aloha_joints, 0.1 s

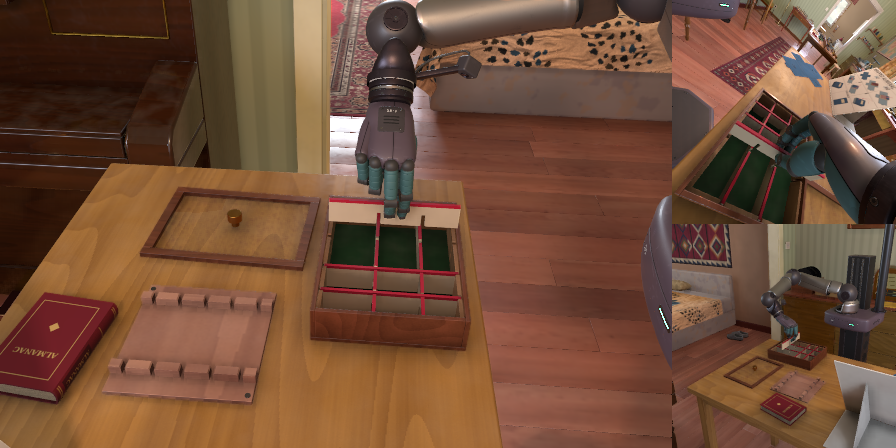R joints 73 78 81 93 -36 77 -89, 456 -101 94, -2 7 -100, -12 99 8, 0, tips 15 41 125, 24 55 125, 6 55 125, -10 42 56, -22 42 51. Torso joints 660. Camera 392 621 589, 16 -79 -59, -98 -21 1
[1.282, 1.353, 1.409, 1.615, -0.623, 1.339, -1.548, 0.00, 0.015, 0.041, 0.125, 0.024, 0.055, 0.125, 0.006, 0.055, 0.125, -0.010, 0.042, 0.056, -0.022, 0.042, 0.051, 0.660]

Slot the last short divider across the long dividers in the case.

[1.279, 1.363, 1.403, 1.611, -0.619, 1.334, -1.544, 0.00, 0.016, 0.056, 0.119, 0.022, 0.047, 0.122, 0.005, 0.048, 0.122, -0.010, 0.042, 0.056, -0.021, 0.041, 0.051, 0.660]
